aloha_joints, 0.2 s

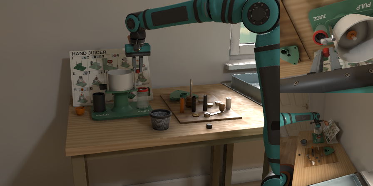R joints -32 7 91 -6 73 38, 668 354 203, 17 -2 -99, 8 100 0, 17. Camera -672 712 505, 92 -25 -29, -27 -96 -3
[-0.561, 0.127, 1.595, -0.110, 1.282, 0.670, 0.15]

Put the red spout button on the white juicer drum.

[-0.557, 0.127, 1.619, -0.111, 1.257, 0.669, 0.09]
